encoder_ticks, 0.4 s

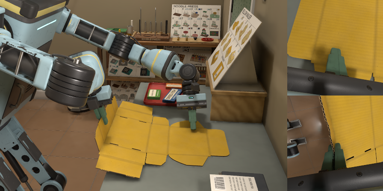R joints 104 30 -105 133 54 -75 17, 349 -55 86, 23 19 -96, 97 1 23, 2. L joints 87 13 -67 40 95 -61 -81, 659 75 19, 10 -59 -80, -99 1 -13, 0. Torso joints 428. Base. Camera 608 -1147 610, -10 93 -36, 99 11 1
3235,2386,853,3556,2658,1194,2240,2,3034,2195,1280,2505,3134,1354,1132,0,428,0,0,2048

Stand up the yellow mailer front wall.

3335,2405,930,3500,2864,1203,2132,0,3033,2190,1281,2496,3131,1359,1126,0,427,0,0,2048
